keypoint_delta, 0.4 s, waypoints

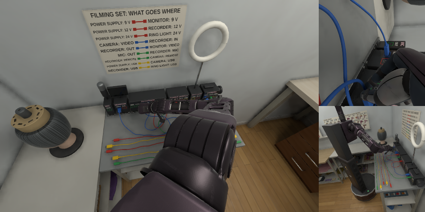R -100 640 465, -14 77 63, -98 -3 -19, 0, tips 12 31 105, 14 45 106, 6 37 55, -8 34 50, -18 33 45. Base. Head -59 52. Camera 698, 0 79 61, 100 0 0

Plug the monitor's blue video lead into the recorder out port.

R499498509t502516494i503484493m500501499r499502498l500501499
